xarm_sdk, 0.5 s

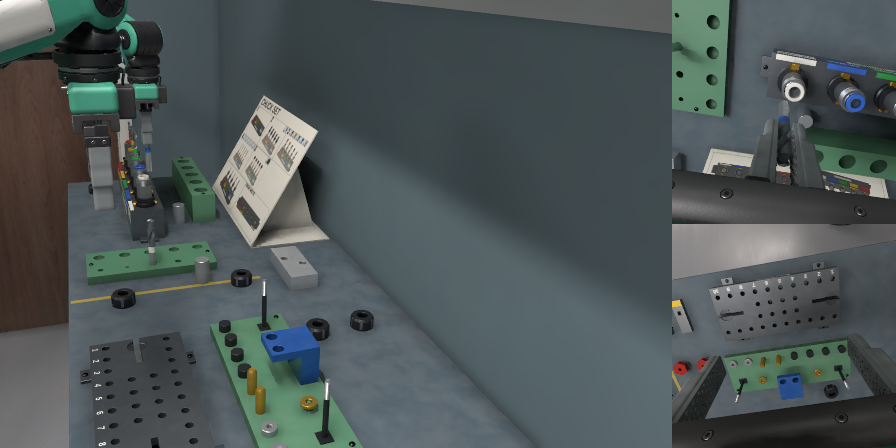R 461 -425 333, 0 0 -100, 0 100 0, 110. L 585 181 230, 0 0 -100, 2 100 0, 11. Base. Camera 436 -1146 568, 39 84 -38, 91 -40 6
right.set_servo_cartesian([460.7, -425.4, 333.1, 179.9, 0.2, 180.0])
right.set_gripper_position(850)
left.set_servo_cartesian([585.1, 181.4, 230.0, -179.8, 0.1, 178.9])
left.set_gripper_position(86)
base.move(0.0, 0.0, 0.0)

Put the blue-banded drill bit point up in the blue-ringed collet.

right.set_servo_cartesian([460.7, -424.7, 333.6, 180.0, 0.2, 180.0])
left.set_servo_cartesian([574.5, 268.7, 243.1, -179.8, 0.0, 178.9])
left.set_gripper_position(0)
base.move(0.0, 0.1, 0.0)
